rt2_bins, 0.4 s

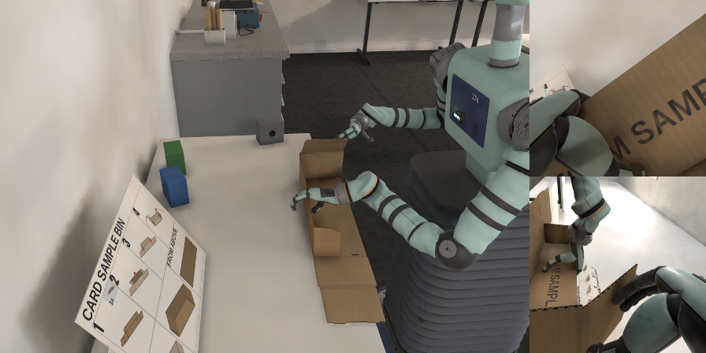R 373 -257 865, 84 28 -46, 5 82 58, 49, tips 13 8 104, 17 69 104, 3 71 105. L 518 -25 776, 52 -20 -83, -85 -6 -52, 42, tips 13 -12 104, 17 -66 105, 4 -67 105. Base. Camera 695 955 1511, -6 -84 -53, -100 7 -1

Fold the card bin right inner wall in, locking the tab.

0 129 133 122 129 133 131 89 128 128 128 128 130 129 128 128 128 128 128 128 128 128 128 171 128 128 128 128 128 128 127 128 129 128 128 128
